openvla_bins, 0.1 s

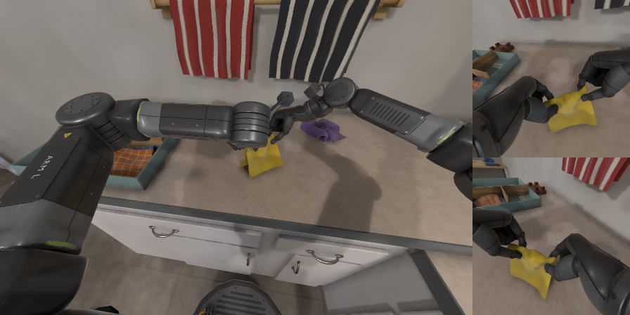R 122 -61 535, -40 82 42, -54 -58 62, 0, tips 16 39 124, 17 55 124, 6 45 62, -10 43 56, -22 42 51. L 54 -31 503, 37 49 79, 53 58 -61, 0, tips 18 -41 123, 19 -57 124, 6 -45 63, -10 -43 56, -22 -42 51. Base. Head 8 42. Camera 430, -1 -72 -69

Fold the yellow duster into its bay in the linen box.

127 124 120 128 137 136 0 128 128 128 128 128 128 128 128 128 128 128 128 128 128 128 125 123 123 128 136 136 0 128 128 128 128 128 128 128 128 128 128 128 128 128 128 128 128 128 128 128 128
